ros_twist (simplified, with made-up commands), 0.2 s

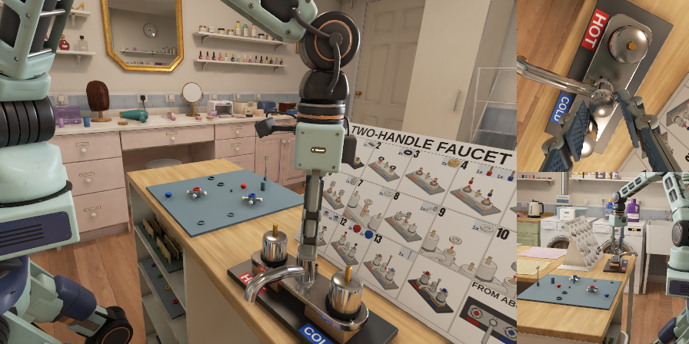R 393 -401 124, 0 -1 -100, 71 71 -1, 39. Base. Camera 90 -685 362, 55 77 -31, 82 -57 3

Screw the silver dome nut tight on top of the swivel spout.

twist: {linear: {x: 0.000, y: 0.000, z: 0.000}, angular: {x: 0.00, y: 0.00, z: -0.01}}
gripper: {position: 0.022}
cmd_vel: {linear: {x: 0.000, y: 0.000}, angular: {z: 0.00}}
